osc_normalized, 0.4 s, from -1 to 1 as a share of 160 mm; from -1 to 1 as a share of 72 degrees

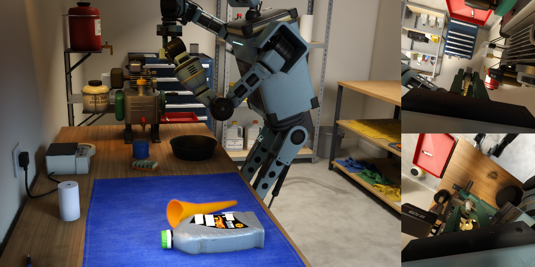R 459 -12 1161, 0 0 -100, -69 72 0, 34. L 457 -8 1126, -1 -94 -35, 100 -1 0, 22. Base. Camera 685 1890 1353, -19 -94 -29, -98 19 2

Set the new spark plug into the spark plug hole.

[0.000, 0.001, -0.006, 0.000, 0.000, 0.000, 1.00, 0.000, 0.000, 0.000, 0.000, 0.000, 0.000, 1.00, 0.000, 0.000, 0.000]
